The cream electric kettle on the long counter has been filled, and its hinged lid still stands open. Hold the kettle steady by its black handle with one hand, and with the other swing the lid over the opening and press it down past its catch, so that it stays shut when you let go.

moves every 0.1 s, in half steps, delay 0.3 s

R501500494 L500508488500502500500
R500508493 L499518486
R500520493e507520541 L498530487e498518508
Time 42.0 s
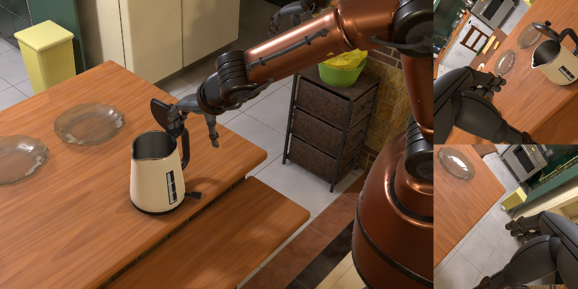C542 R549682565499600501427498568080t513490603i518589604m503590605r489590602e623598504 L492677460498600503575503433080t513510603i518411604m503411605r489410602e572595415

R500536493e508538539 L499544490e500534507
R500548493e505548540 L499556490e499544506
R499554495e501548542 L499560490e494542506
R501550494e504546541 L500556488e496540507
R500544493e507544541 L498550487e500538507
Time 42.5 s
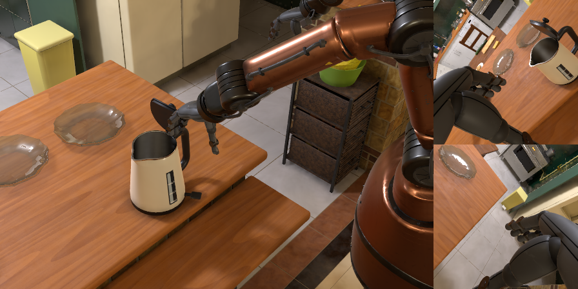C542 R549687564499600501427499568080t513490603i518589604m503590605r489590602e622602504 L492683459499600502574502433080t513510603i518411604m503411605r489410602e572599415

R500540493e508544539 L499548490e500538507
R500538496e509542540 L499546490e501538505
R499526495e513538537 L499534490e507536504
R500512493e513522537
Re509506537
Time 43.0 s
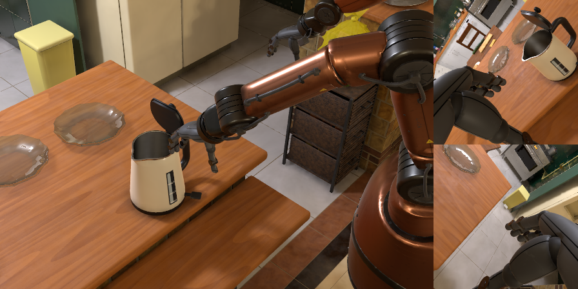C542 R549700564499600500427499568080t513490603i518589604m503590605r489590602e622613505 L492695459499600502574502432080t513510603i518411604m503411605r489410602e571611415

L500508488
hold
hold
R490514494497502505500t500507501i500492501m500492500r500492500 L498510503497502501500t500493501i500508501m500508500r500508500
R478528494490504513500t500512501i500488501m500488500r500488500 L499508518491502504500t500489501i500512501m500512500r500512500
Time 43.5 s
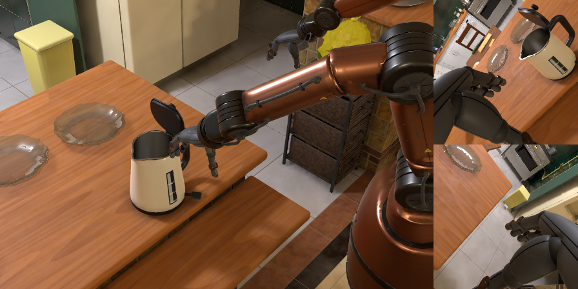C542 R549702564499600501427499568080t513490603i518589604m503590605r489590602e622618504 L492697459499600502574502432080t513510603i518411604m503411605r489410602e572615415

R465546494485508522500t500508501i500494501 L499506534486504508500t500488501i500513501m500512500r500512500
R455558495481508526500t500505500i500496500m500495500 L497504549484504512500t500495500i500501500m500499500r500506500
R449564492479508529500t500504500i500498500m500499500 L495504557486504513500t500489500i500505500m500503500r500506500
R448562491478510531500t500513501i500492500m500497500 L494502559486504513500t500496500i500503500m500505500
R447562488479510529500t500504500i500499500m500498500 L497502558487504511500t500497500i500503500m500505500
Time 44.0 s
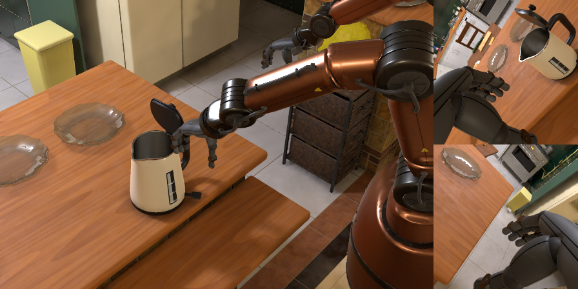C542 R543709564487599493430496571067t513499605i518580606m503579605r489579602e620620509 L492698467495600495574500432064t513499605i518424606m503422605r490422602e571615416

R447560488479510529500t500498500m500499500 L498500559487502511500t500499500i500499500m500501500
R445560487478510531500m500501500 L498502559485502510500t500486499i500507500m500503500
R445560487478510531500 L497502561484502512500t500501500i500501500m500502500
R443560486478510531500 L496504560484502512500t500493500i500505500m500505500
R442558485479508532500 L497504561484502512500t500507500i500498500m500501500
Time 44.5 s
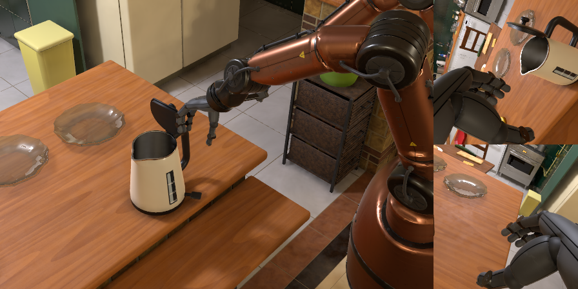C542 R526727562458587474439494579060t513503605i518576606m503577605r489578602e613635533 L492698486483597480572498430052t513491605i518427606m503425605r490427602e567615428

R441556482479508532500 L498504559484502512500
R442556481478510531500e495616564 L497506561486502513500
R440554480478510531500e494620550 L497508561487502511500t500503500m500499500
R438554476479508529500e495630541 L498508559485502510500
R439550474479510529500 L497508558484502512500
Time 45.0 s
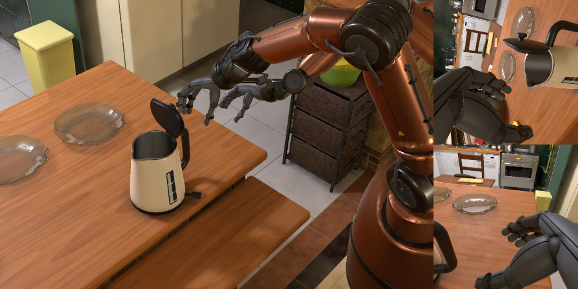C542 R510741559433565463448495585062t513502605i518577606m503577605r489578602e608660549 L492698504472590467571495429052t513493605i518428606m503428605r490427602e565618444

R441542473481510529500 L498510556486502513500
R454530476484506523500 L498508540489502507500
R470520480489504515500 L498506524493502505500
R486510485495502509500 L499504509
R495502488
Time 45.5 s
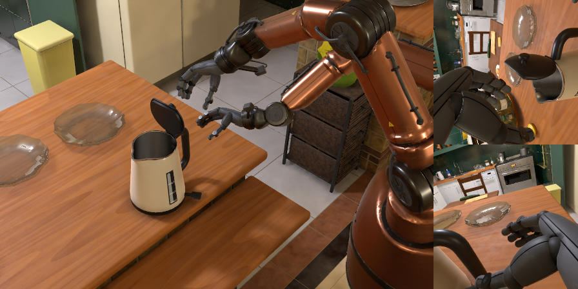C542 R495752554418540460456499590062t513502605i518577606m503577605r489578602e603685551 L491700519464583456570492429054t513494605i518428606m503427605r490427602e564622458

hold
hold
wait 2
R500500493 L498502492
R499498490 L497504489
hold
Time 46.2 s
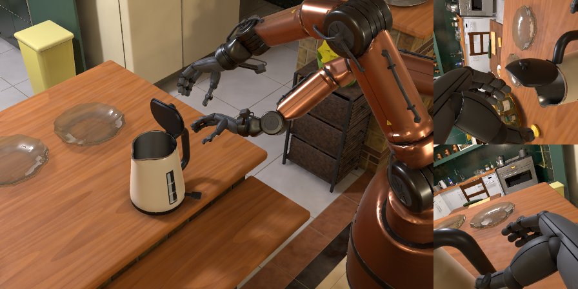C542 R492753552415534460457500590062t513502605i518577606m503577605r489578602e601693550 L491700521463581455570492429054t513494605i518428606m503427605r490427602e563624462

hold
R499500495
hold
R499502495t500503500i500497500m500495500r500495500 L500502496499500502500
R492506493 L498504503498500503500
R484514488i500497500m500495500r500495500 L498508515495500504500
R469518482t500503500i500497500m500495500r500495500 L496512528492502507500
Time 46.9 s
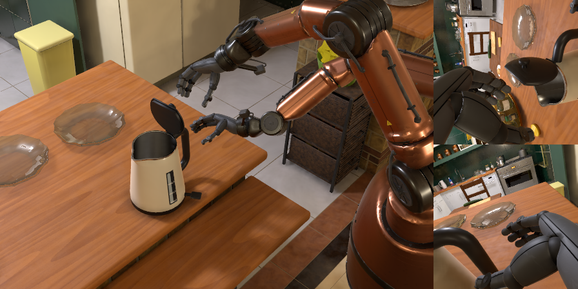C542 R492753552415534460457500590062t513502605i518577606m503577605r489578602e601693549 L490701521463581455570492429054t513494605i518428606m503427605r490427602e563624462

R458520476t500503500i500497500m500495500r500495500 L495514536488502509500
R462516478i500497500m500495500r500495500 L494516538488502509500
R475510483t500503500i500496500m500495500r500495500 L494518538488502509500
R490504490t500503500i500496500m500495500r500495500 L494518538487502511500
Rt500503500i500496500m500495500r500495500 L493520540487502511500
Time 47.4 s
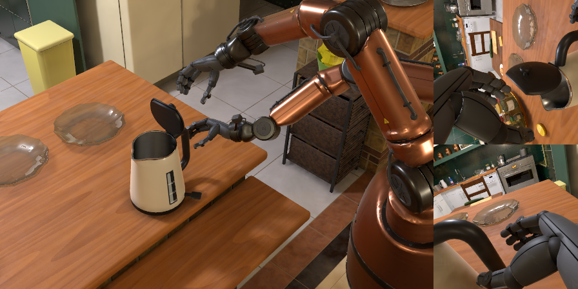C542 R485757549415534459457500590052t513506605i518572606m503570605r490570602e597699543 L489702527459576450570490429054t513494605i518428606m503427605r490427602e563628469

Rt500503500i500495500m500495500r500495500 L493522537487502511500
Rt500504500i500495500m500495500r500495500 L490524533490502510500
Rt500504500i500495500m500495500r500495500 L488526530490502510500
Rt500504500i500494500m500495500r500495500 L486530524487502511500
Rt500505500i500494500m500495500r500495500 L484534516487502511500
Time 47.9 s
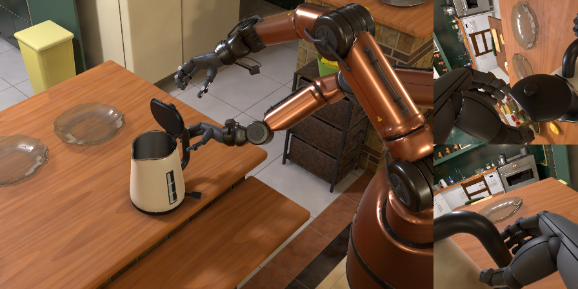C542 R482758548415534460457500590040t513510605i518565606m503561605r490562602e595702539 L487708540452564441569487429054t513494605i518428606m503427605r490427602e563641485

Rt500505500i500494500m500495500r500495500 L483534506488504509500
Rt500506500i500493500m500500499r500495500 L485528494492502507500
Rt500506500i500493500r500495500 L489518487494502506500
Rt500506500i500493500r500500499 L495508488
Rt500506499i500498499r500500499
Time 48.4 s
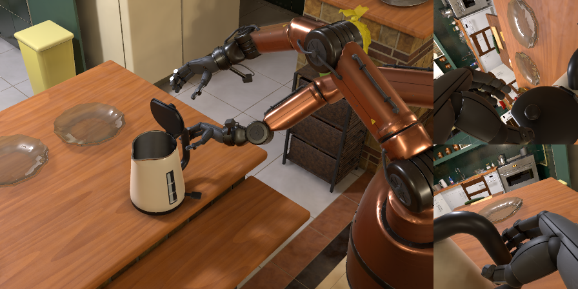C542 R482758548415534460457500590026t513517605i517557606m503556606r490555602e595702540 L482716546446553435569484430054t513494605i518428606m503427605r490427602e562654494

Rt500504500
Rt500508498i500492498m500499500r500499500
Rt501514496i499486496m500497499r500498499
Rt502519493i499483494m500494498r500496499 L502500492
Ri499484494 L500504488t500495500i500503500m500505500r500505500
Rt502519494i499484495m500495499 L494508483
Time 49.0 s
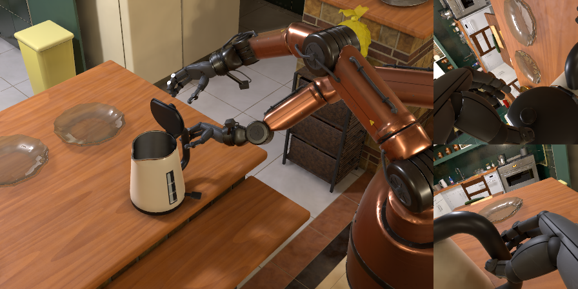C542 R482758548415534460457500590018t513524605i518553606m503556605r489555602e595702540 L481718545445551434569484429054t513494605i518428606m503427605r490427602e562655494

L485514473502500501500t500496500m500504500
L478518466t500498500m500501500
L478516466t500493499i500503499m500502499
L483512474t500498500i500501500m500501500
L490508481t500501500m500499500
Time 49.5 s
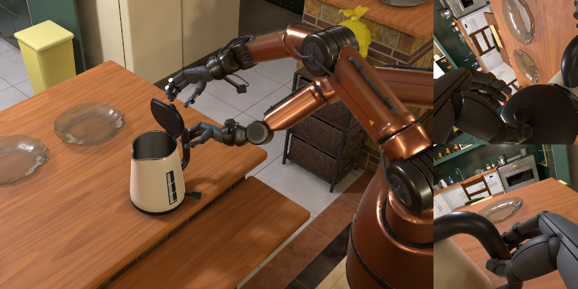C542 R482758548415534460457500590017t513524604i517552606m503555605r489554602e595702539 L478720541445551434569484430046t513490605i518430606m503432605r490431602e560655493

Lm500499500
hold
hold
hold
hold
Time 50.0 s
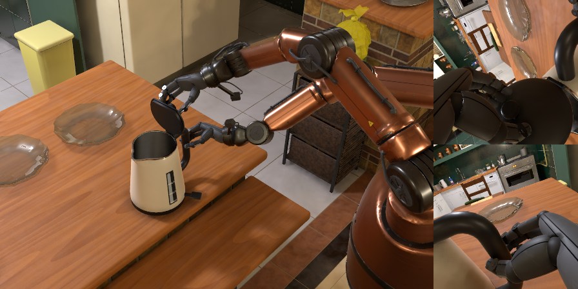C542 R482758548415534460457500590017t513524605i517552606m503555605r489554602e595702539 L475722538445551434569485429045t513489605i518431606m504432605r490431602e559655492

hold
L503498495
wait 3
Lt501492500m500502501
Lm499502501
Lt501492500m499502501
Lt501493500m499502501
Lt501493500m500502501
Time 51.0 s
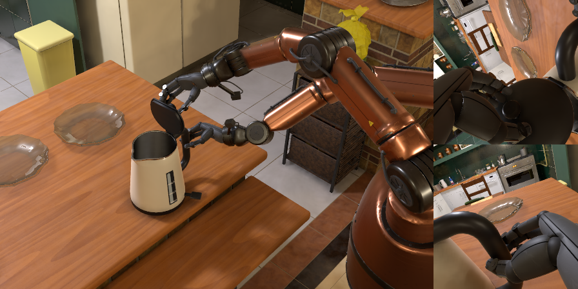C542 R482758548415534460457500590017t513524605i517552606m503555605r489554602e595702539 L475722538445551434569485429039t513484605i518431606m503433606r490431602e559655492

Lt501493500m500502501
Lm500502501
Lt500496500m500503501
Rt501519493i500484494r501498500 Lt500495499m500504500
Lt499496499m500504500
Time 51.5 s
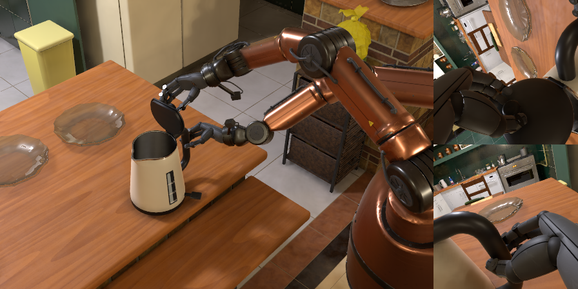C542 R482758548415534460457500590017t513524605i517552606m503555605r489554602e595702539 L475722538445551434569485429029t515476605i518431606m503436607r490431602e559655492

Lm500505499
Lt498497499m500504499
L500500493503500499500m500504499
L495498488507500495500m501504499
L490498481513500489500t498497499
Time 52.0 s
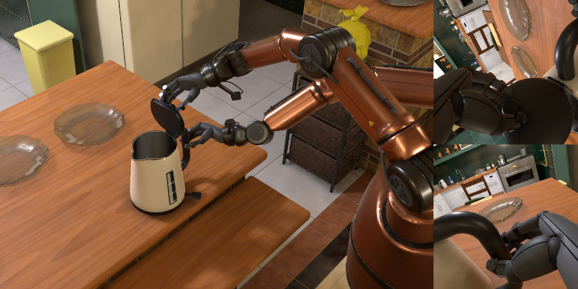C542 R482758548415534460457500590017t513524604i517552606m503555605r490554602e595703539 L476722538445551434569485430025t514475605i518431606m503441607r490431602e559655492

L483498474521500484500m500503500
L478500466526500478500t499497499m500503500
L477504464527500476500
L477508464528500475500t500496499
L478512466530500476500t500496499m500501500
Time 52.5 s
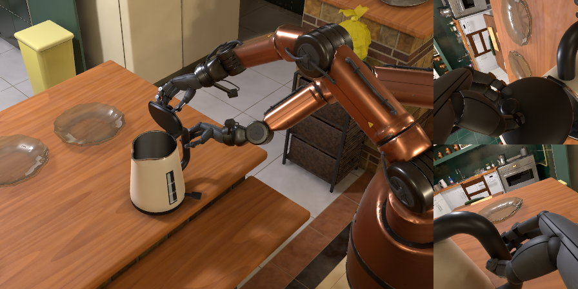C542 R482758548415534460457500590017t513524604i517552606m503555605r490554602e595702539 L473722535451564441568487428022t512474604i518431606m503446606r490431602e556651487

L478516469530500476500t501495499
L482520471528500475500
L482522471528500475500t502494499
L483526474530500476500
L483528477530500476500t502495499
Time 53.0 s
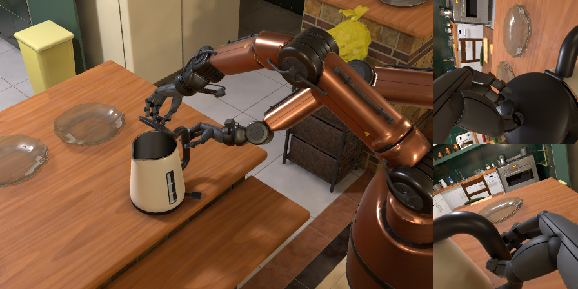C542 R482758548415534460457500590017t513524604i517552606m503555605r490554602e595702539 L467725528468587462566491425020t511473604i518431606m503448606r490431602e545647472

L487530479528500475500
L488530481527500476500
L492526486523500481500
L494522490517500487500
L499518495509500492500
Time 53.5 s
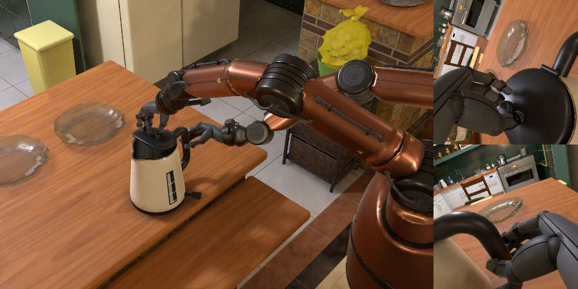C542 R482758548415534460457500590017t513524604i517552606m503555605r490554602e595702539 L463731523489599488565497424019t513472604i518431606m503448606r490431602e534653456

L500516496
L502516497
L502518497t498503500
L503520495t498504500
Rt502518494m500495498r500497499 Lt498504500
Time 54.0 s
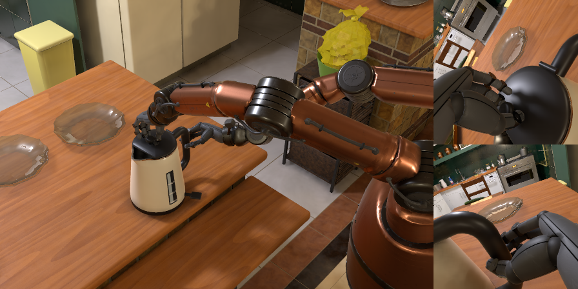C542 R482758548415534460457500590017t513524604i517552606m503555605r490554602e595703539 L462735522497600499565501424019t514472604i518432606m503449606r490431602e528660448

Lt498503500m500498501
Lt498501500
Rt501514496i500488496m500496499r500498500 L503518495t499500500m500498501
Rt500505499i500496499m500499500r500499500 L503514495t500499500i500499500m500499500
Rt500499500i500501500m500501500r500501500 L503512495t501501500r500499500
Rt500497500i499503500m500503500r500503500 L503508495t501503500i500497500m500497500r500496500
Rt500495500i499505500m500505500r500505500 L503504495t501505500i500494500m500494500r500494500
Rt500484500i499518498m500516500r500513500 L503502495t500518501i500482500m500479500r500487500
Rt500482500i500523498m500518500r500518500 L503498495t500519501i500482500m501471499r500488500
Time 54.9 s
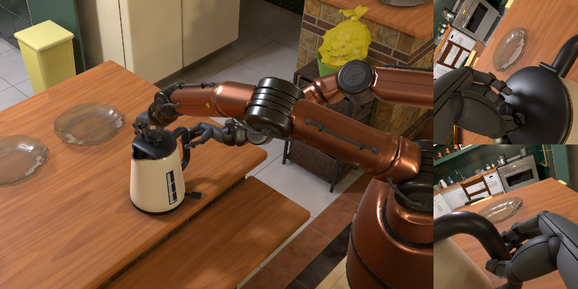C542 R482758548415534460457500590020t513523605i518554607m503556605r489555602e595702539 L462735522497600499565501424022t513475604i517432605m503449605r490431602e528660448

Ri501517499 L501482494i500487498m501473497r500494500
R502498497500502500500i501507500m500506500r500509499 L504464493i500502499m500490499r500503500
R515492502499502497500 L511444488502502501500i500507500m500501500r500506500
R533484510499500495500i500499500r500501500 L520430481i500510500m500506502
R554474522498500492500i500499500 L531428474m500504501
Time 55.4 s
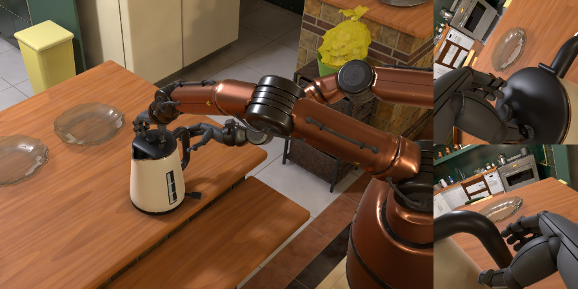C542 R482758547415534459457500590056t512506605i517576605m503574605r489573603e595702539 L463734522498600498565500424063t513494605i517414605m504422604r489418602e529659448

R569468528497500489500 L541432468503502499500t500501500
R572464527498498487500 L547440462
R568466525498498487500 L546450460502502501500
R552474518498500492500 L538464466
R533482510499500495500 L526480475
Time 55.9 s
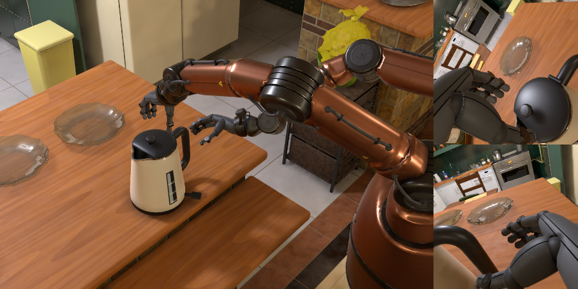C542 R495753554418540460458505591060t512503604i518576605m503576605r489576602e603685552 L471714517497600500564502423060t513497605i517425606m504424605r489423602e537641438

R514490503 L512492486501500498500
R503498499
hold
hold
hold
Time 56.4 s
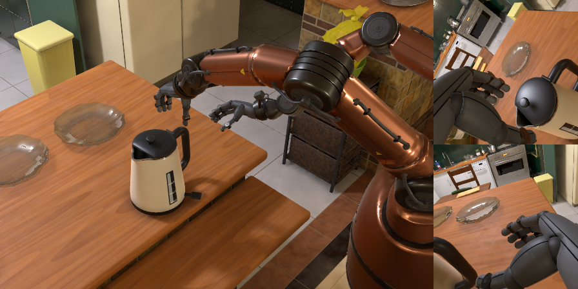C542 R506747559420544459458508590060t512503604i518576605m503576605r489576602e609676556 L479706512496600500563503423060t513497605i517425606m504424605r489423602e543634434

hold
hold
L497504494
hold
hold
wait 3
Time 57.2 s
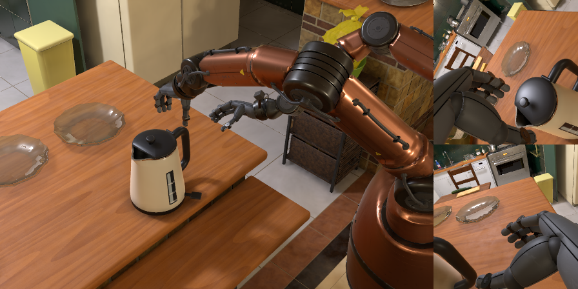C542 R506748559420544459458508590060t512503604i518576605m503576605r489576602e609677556 L478707512496600500563503423060t513497605i517425606m504424605r489423602e543634434

hold
hold
hold
hold
hold
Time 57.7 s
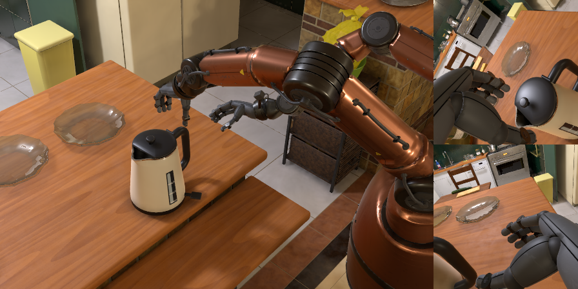C542 R506748559420544459458508590060t512503604i518576605m503576605r489576602e609677556 L478707512496600500563503423060t513497605i517425606m504424605r489423602e543634434

hold
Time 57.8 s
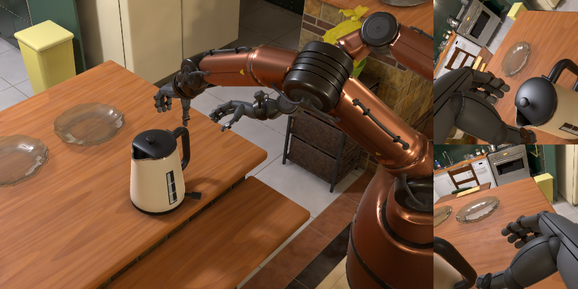C542 R506748559420544459458508590060t512503604i518576605m503576605r489576602e609677556 L478707512496600500563503423060t513497605i517425606m504424605r489423602e543634434

hold
hold
hold
hold
hold
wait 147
done
